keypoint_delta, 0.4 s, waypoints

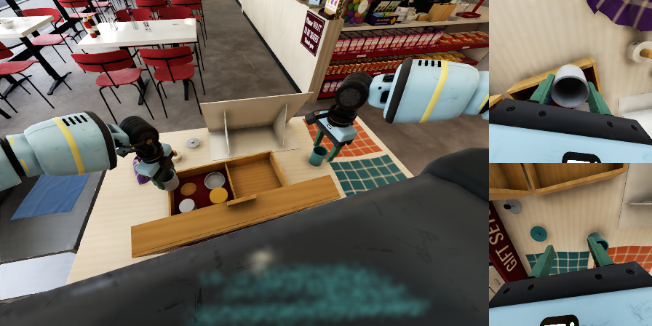R 261 437 400, -1 100 -1, -31 1 95, 63. L -269 518 344, -1 100 1, 29 0 96, 60. Base. Head -17 52. Camera 622, 0 78 62, 100 0 0

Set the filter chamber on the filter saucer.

R500500500 L612514530499499492505500511 B500500500 E499500
